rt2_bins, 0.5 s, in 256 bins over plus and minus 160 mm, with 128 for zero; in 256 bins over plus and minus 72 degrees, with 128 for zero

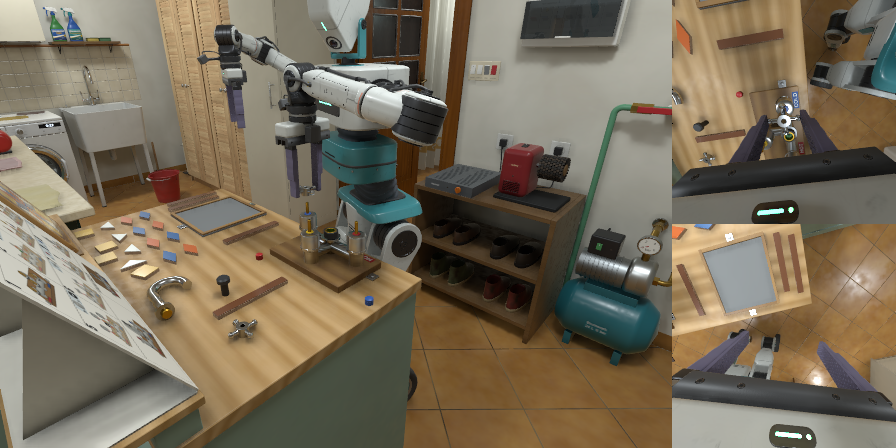R 384 -217 260, 0 0 -100, 0 -100 0, 128. L 310 268 162, 1 0 -100, -93 -36 -1, 59. Base. Camera 584 1122 481, -35 -84 -42, -92 39 -2

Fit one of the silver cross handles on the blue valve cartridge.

0 128 128 128 128 128 128 0 127 128 124 128 128 128 157 128 128 128
